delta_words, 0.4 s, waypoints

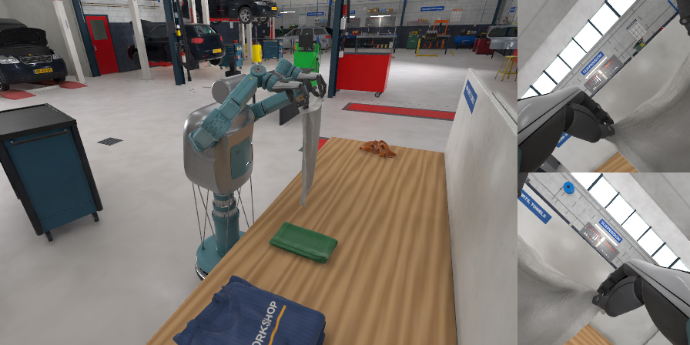R 169 291 1139, 47 85 -24, 75 -53 -39, 0, tips 20 42 123, 20 58 126, 5 53 123. L 276 291 1344, 47 85 -24, -75 53 39, 0, tips 15 -38 125, 22 -53 126, 4 -51 125. Base. Camera 1623, -1 45 89, 100 3 0

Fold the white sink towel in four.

R right 2 away 1 tipaway 0t500531483i499474487m499492496 L right 2 away 1 tipaway 0t505460477i496529485m502514492 B500500500
